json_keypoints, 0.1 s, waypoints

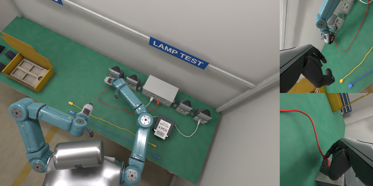R 745 5 34, 36 -11 -93, 29 96 0, 1, tips 18 35 106, 19 57 108, 6 45 63. L 449 93 221, 12 42 -90, -96 27 0, 12, tips 17 -28 106, 18 -66 108, 6 -44 74. Base. Camera 213 -205 1289, 36 0 -93, 15 -99 6
{"right": {"points": [701.2, 17.8, 144.5, 741.7, -5.6, 33.5, 747.9, 14.9, 33.5], "thumb": [17.7, 34.7, 106.3], "index": [18.7, 57.1, 108.2], "middle": [6.1, 45.2, 63.5]}, "left": {"points": [435.2, 42.2, 329.1, 434.2, 96.8, 221.0, 464.7, 88.2, 221.1], "thumb": [17.5, -28.1, 106.2], "index": [17.6, -65.9, 107.8], "middle": [5.8, -43.7, 73.8]}, "base": [0.0, 0.0, 0.000]}

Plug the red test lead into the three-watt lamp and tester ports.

{"right": {"points": [703.0, 16.5, 144.8, 744.6, -6.5, 34.2, 750.6, 13.3, 34.2], "thumb": [18.4, 39.2, 104.1], "index": [19.4, 52.5, 105.2], "middle": [6.1, 45.2, 63.6]}, "left": {"points": [436.1, 42.4, 328.3, 434.9, 97.0, 220.2, 465.9, 88.4, 220.3], "thumb": [17.1, -27.9, 107.5], "index": [17.1, -65.4, 107.2], "middle": [5.8, -43.9, 74.1]}, "base": [-0.1, 0.0, 0.000]}
